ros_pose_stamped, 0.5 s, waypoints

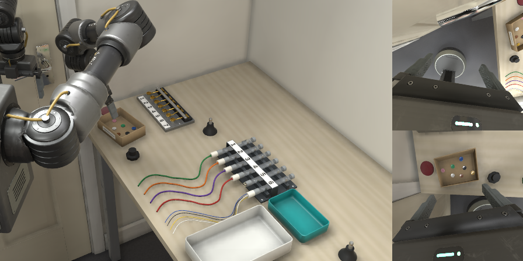R 597 -233 138, 23 -16 -96, -66 -75 -3, 110. L 531 -7 218, 0 0 -100, 0 -100 0, 110. Camera -771 -594 1156, 78 4 -62, 7 -100 3
right_pose: {position: {x: 0.5966, y: -0.2330, z: 0.1377}, orientation: {x: 0.924, y: -0.354, z: 0.139, w: 0.036}}
right_gripper: {position: 0.1100}
left_pose: {position: {x: 0.5312, y: -0.0072, z: 0.2181}, orientation: {x: -1.000, y: 0.000, z: 0.000, w: 0.000}}
left_gripper: {position: 0.1100}

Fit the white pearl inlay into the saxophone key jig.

right_pose: {position: {x: 0.6305, y: -0.2390, z: 0.1586}, orientation: {x: 0.930, y: -0.293, z: 0.213, w: 0.066}}
left_pose: {position: {x: 0.5311, y: -0.0074, z: 0.2186}, orientation: {x: -1.000, y: 0.000, z: 0.000, w: 0.000}}
